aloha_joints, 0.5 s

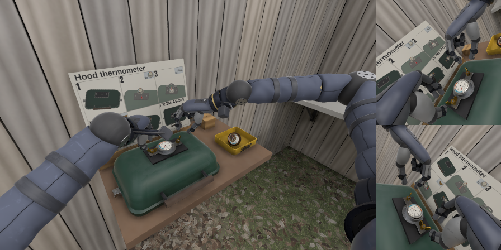R joints 122 63 -119 114 75 -33 34, 576 -208 144, 29 15 -95, 82 46 33, 21, tips 15 29 125, 24 65 126, 6 65 126, -10 41 66, -22 39 60. L joints 83 23 -72 97 57 -57 33, 595 -65 144, 24 -22 -95, -68 66 -33, 21, tips 15 -28 125, 24 -65 125, 7 -65 125, -10 -40 66, -22 -40 59. Torso joints 620. Camera 181 141 486, 62 -58 -53, -67 -74 2
[1.456, 0.402, -1.255, 1.697, 1.000, -0.996, 0.575, 0.22, 0.015, -0.028, 0.125, 0.024, -0.065, 0.125, 0.007, -0.065, 0.125, -0.010, -0.040, 0.066, -0.022, -0.040, 0.059, 2.137, 1.099, -2.081, 1.989, 1.310, -0.575, 0.587, 0.22, 0.015, 0.029, 0.125, 0.024, 0.065, 0.126, 0.006, 0.065, 0.126, -0.010, 0.041, 0.066, -0.022, 0.039, 0.060, 0.620]

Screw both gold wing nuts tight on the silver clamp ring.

[1.383, 0.474, -1.224, 1.820, 0.821, -0.923, 0.699, 0.23, 0.015, -0.029, 0.125, 0.024, -0.065, 0.126, 0.007, -0.065, 0.125, -0.010, -0.040, 0.066, -0.021, -0.040, 0.059, 2.089, 1.205, -2.049, 2.078, 1.055, -0.501, 0.772, 0.22, 0.015, 0.029, 0.124, 0.024, 0.065, 0.126, 0.006, 0.065, 0.126, -0.010, 0.041, 0.066, -0.021, 0.039, 0.059, 0.620]
